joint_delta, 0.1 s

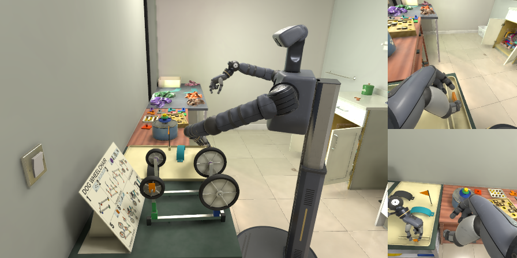R joints 66 82 -54 106 104 -58 26, 511 -330 1171, -5 50 -87, 100 9 0, 16, tips 15 25 125, 15 69 126, 6 43 74, -10 40 66, -22 39 60. L joints 63 -1 -97 43 134 -49 -36, 485 -149 852, -57 -27 -78, -43 90 0, 15, tips 15 -26 124, 15 -68 125, 7 -43 74, -10 -40 66, -21 -39 60. Torso joints 778. Base. Camera 55 1298 1523, 33 -88 -35, -94 -35 1

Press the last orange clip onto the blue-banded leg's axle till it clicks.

R500500500500500500500499t500500500i500500500m500499500r500500500l500500500 L484485509464498490477501t500499500i500500500m500500500r500500500l500500500
